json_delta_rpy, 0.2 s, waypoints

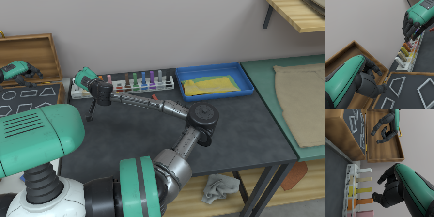R 663 -62 917, 78 -13 -62, 43 83 36, 14, tips 15 27 124, 15 67 125, 7 43 74, -10 41 66, -21 39 60. L 695 143 926, 31 -36 -88, -58 67 -47, 12, tips 15 -28 125, 16 -67 126, 6 -43 74, -10 -40 66, -22 -39 59. Base. Camera -183 -200 1593, 69 -13 -72, -18 -98 1

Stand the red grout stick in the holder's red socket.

{"right": {"position": {"x": -6.8, "y": -17.0, "z": 0.7}, "rotation": {"roll": 6.0, "pitch": 3.1, "yaw": -5.8}, "thumb": {"thumb_x": -0.7, "thumb_y": -0.7, "thumb_z": -0.7}, "index": {"index_x": -0.1, "index_y": 0.2, "index_z": 0.0}, "middle": {"middle_x": -0.1, "middle_y": -0.1, "middle_z": 0.0}, "little": {"little_x": 0.2, "little_y": 0.0, "little_z": 0.1}}, "left": {"position": {"x": -0.1, "y": -0.1, "z": 0.4}, "thumb": {"thumb_x": 0.1, "thumb_y": 0.2, "thumb_z": 0.0}, "index": {"index_x": -0.1, "index_y": -0.1, "index_z": -0.1}, "middle": {"middle_x": -0.3, "middle_y": -0.3, "middle_z": -0.5}, "ring": {"ring_x": -0.1, "ring_y": 0.0, "ring_z": -0.2}, "little": {"little_x": 0.3, "little_y": 0.3, "little_z": -0.3}}, "base": {"forward": 0.0, "left": 0.1, "turn_left": 0.0}}
